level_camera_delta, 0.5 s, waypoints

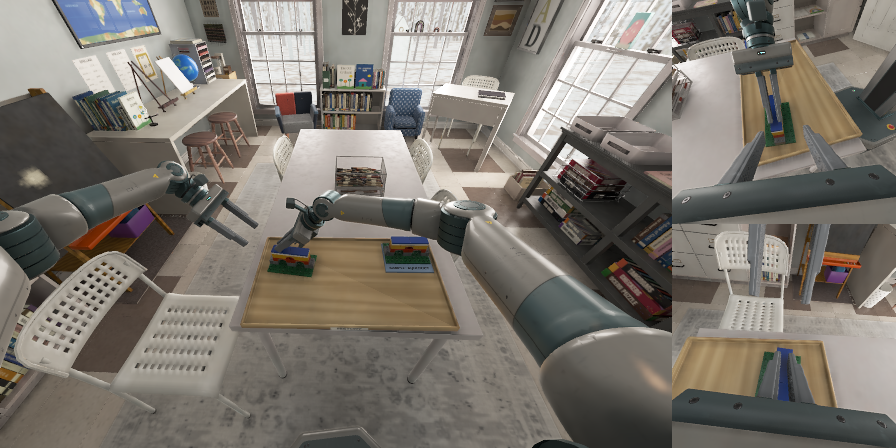R -189 611 547, -65 75 9, 14 0 99, 13. L -276 541 538, 68 72 -11, -16 0 -99, 70. Base. Camera 712, 0 68 73, 100 0 0

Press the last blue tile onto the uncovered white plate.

R501501500500500497500 L499500501 B500500500
